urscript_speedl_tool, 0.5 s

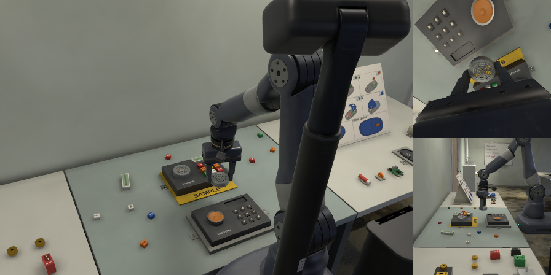R 79 763 964, 1 100 0, -98 1 -20, 58. Base. Camera 869, 3 54 84, 100 -5 0

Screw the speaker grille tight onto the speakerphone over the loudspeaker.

speedl(in_tool([0.195, 0.065, 0.019, -0.01, -0.01, -0.56]), a=5)
rq_move(132)
set_base([0.000, 0.000, 0.000])
